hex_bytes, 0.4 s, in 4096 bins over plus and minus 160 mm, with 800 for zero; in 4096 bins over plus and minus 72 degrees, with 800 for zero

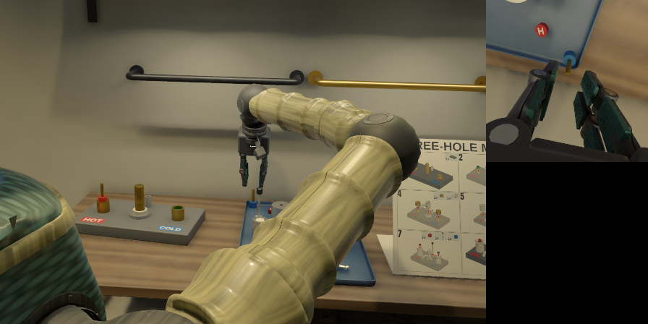R 39 438 1245, 2 95 31, -99 -1 11, 32. Base. Camera 536, 1 30 95, 100 -2 0

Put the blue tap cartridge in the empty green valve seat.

81F7F48C08048A5801B7F800800800
